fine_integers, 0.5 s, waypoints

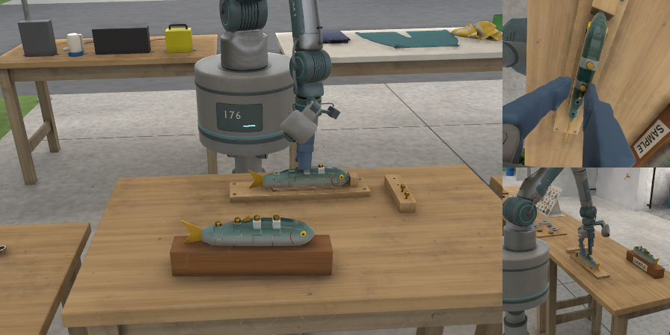R 460 219 85, 7 -3 -100, 98 19 7, 26. Base. Camera 1603 261 631, -89 -14 -44, -14 99 -2
45989,21870,8535,19528,23650,419,2631,0,0,0

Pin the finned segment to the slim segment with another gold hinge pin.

46262,24010,10937,17941,24901,344,2631,-1,11,0
